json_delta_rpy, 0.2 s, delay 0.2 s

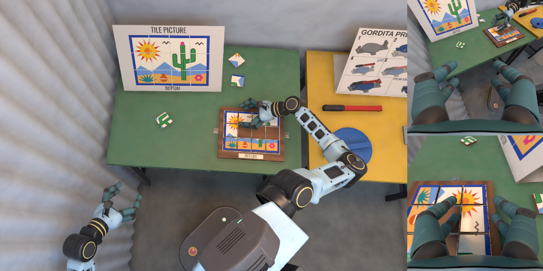R 379 -428 42, 59 54 -60, 67 -74 0, 61, tips 19 -39 131, 19 38 131, -19 39 131, -19 -39 131. L 414 114 265, 21 -79 -57, -97 -26 0, 61, tips 19 39 131, 19 -38 131, -19 -39 131, -19 39 131. Base. Camera 155 33 1368, 20 -20 -96, -70 -72 0

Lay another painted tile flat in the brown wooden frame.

{"right": {"position": {"x": 33.2, "y": -24.9, "z": 12.4}, "rotation": {"roll": 0.4, "pitch": -0.3, "yaw": -1.5}, "grip": 0.56, "thumb": {"thumb_x": 0.0, "thumb_y": -2.0, "thumb_z": 0.1}, "index": {"index_x": 0.0, "index_y": 1.9, "index_z": -0.1}, "middle": {"middle_x": 0.0, "middle_y": 1.9, "middle_z": 0.0}, "ring": {"ring_x": 0.0, "ring_y": -1.6, "ring_z": 0.0}}, "left": {"position": {"x": -0.3, "y": 0.3, "z": 0.1}, "grip": 0.55}}
